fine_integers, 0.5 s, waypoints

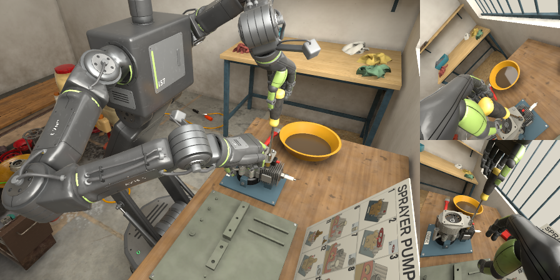R 435 -185 1043, -1 34 -94, 52 81 29, 46, tips 15 16 124, 24 78 125, 7 77 125, -10 41 66, -21 39 60. L 458 -31 1149, -1 1 -100, -19 -98 -1, 47, tips 14 -16 125, 21 -77 125, 4 -78 125, -12 -78 122, -28 -80 110. Base. Camera 604 -639 1476, -40 70 -60, 87 48 -2
43527,-18543,104265,-8036,-28894,-5060,4606,1502,1642,12442,2355,7759,12534,670,7737,12501,-971,4073,6551,-2113,3874,5967,45774,-3144,114873,-31217,2932,166,4683,1445,-1568,12469,2075,-7723,12486,372,-7778,12508,-1223,-7767,12158,-2765,-7987,10959,0,0,0

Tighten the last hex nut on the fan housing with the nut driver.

43533,-18554,104265,-8034,-28896,-5066,4584,1546,1587,12413,2443,7827,12559,666,7811,12479,-976,4078,6507,-2083,3877,5967,45822,-3232,114895,-31217,2932,157,3033,1522,-2417,12398,2072,-7015,12486,375,-6775,12508,-1221,-6769,12159,-2771,-7291,10958,-28,8,2
